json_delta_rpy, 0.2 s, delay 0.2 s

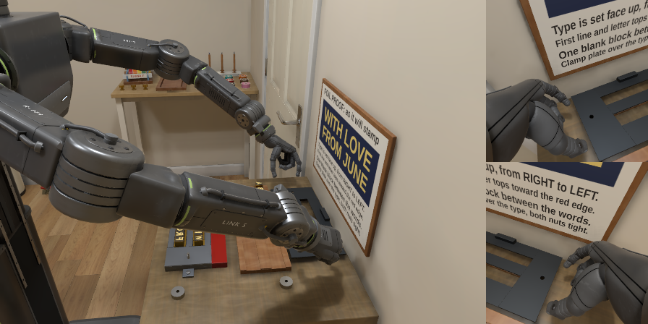R 674 -234 55, 1 47 -88, 100 -7 -3, 31, tips 13 6 104, 18 73 105, 5 25 71, -8 28 57, -16 28 52. L 679 86 55, 0 -47 -88, -100 -4 3, 32, tips 13 -5 104, 18 -73 105, 4 -27 79, -8 -28 57, -16 -28 52. Base. Camera 462 -766 555, 9 88 -47, 99 -11 0

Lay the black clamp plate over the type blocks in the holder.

{"right": {"position": {"x": 6.1, "y": 1.4, "z": -9.2}, "middle": {"middle_x": 0.0, "middle_y": 0.5, "middle_z": -1.3}}, "left": {"position": {"x": 4.3, "y": -0.3, "z": -11.0}, "rotation": {"roll": 0.0, "pitch": 0.1, "yaw": 0.5}, "grip": 0.39, "middle": {"middle_x": 0.1, "middle_y": -0.9, "middle_z": -3.5}}}
